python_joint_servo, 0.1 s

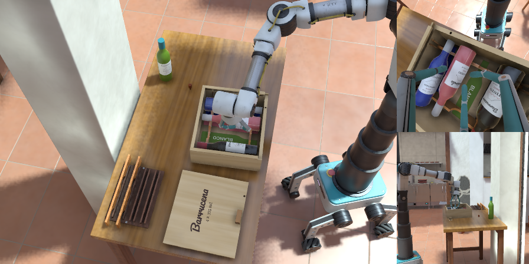R joints 78 17 -99 74 88 -97 -7, 568 -118 88, -29 -26 -92, 36 86 -36, 55, tips 0 -52 198, 20 15 197, -19 16 197. Torso joints 476. Base. Camera 872 813 1611, -8 -52 -85, -98 19 -3
arm.servo_j([1.359, 0.293, -1.721, 1.293, 1.534, -1.697, -0.117])
arm.gripper.move(0.055)
arm.move_thumb(0.000, -0.052, 0.198)
arm.move_index(0.020, 0.015, 0.197)
arm.move_middle(-0.019, 0.016, 0.197)
torso.move(0.476)
base.move(0.000, 0.000, 0.000)

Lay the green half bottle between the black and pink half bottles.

arm.servo_j([1.419, 0.427, -1.667, 1.481, 1.555, -1.640, 0.044])
arm.gripper.move(0.083)
arm.move_thumb(0.000, -0.058, 0.200)
arm.move_index(0.041, 0.024, 0.199)
arm.move_middle(-0.041, 0.025, 0.199)
torso.move(0.475)
